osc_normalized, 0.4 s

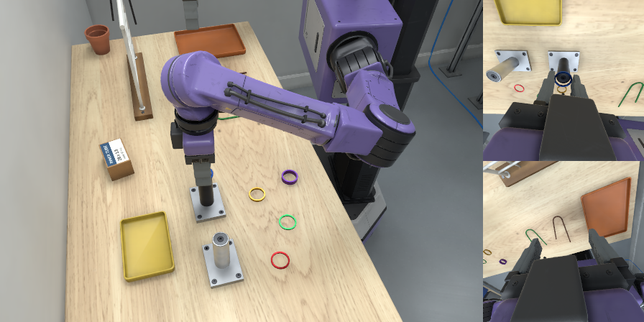R 453 84 191, 0 0 -100, 0 -100 0, 94. L 441 506 107, 0 0 -100, 0 -100 0, 34. Base. Camera 410 998 691, -5 -66 -75, -100 8 0

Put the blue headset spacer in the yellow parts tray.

[0.000, 0.000, 0.000, 0.000, 0.000, 0.000, -1.00, 0.141, 0.109, 0.086, 0.000, 0.000, 0.000, 1.00, 0.000, 0.000, 0.000]
